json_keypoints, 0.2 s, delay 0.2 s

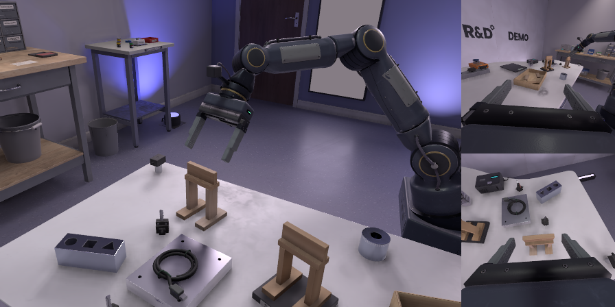R 398 -699 165, 62 -18 -76, -29 -96 -1, 97. L 387 174 185, 45 -89 -7, -89 -45 0, 110. Base. Camera 1036 -404 493, -84 -32 -43, -37 93 3
{"right": {"points": [323.2, -677.4, 256.7, 415.0, -642.8, 166.1, 381.3, -754.9, 164.9]}, "left": {"points": [333.0, 281.2, 193.9, 328.4, 145.0, 185.4, 444.7, 203.2, 185.4]}, "base": [0.0, 0.0, 0.000]}

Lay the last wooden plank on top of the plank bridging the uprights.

{"right": {"points": [297.0, -669.2, 297.8, 388.6, -634.4, 207.1, 355.1, -746.6, 205.8]}, "left": {"points": [332.8, 281.5, 193.8, 328.2, 145.4, 185.4, 444.5, 203.6, 185.4]}, "base": [0.0, 0.1, 0.000]}
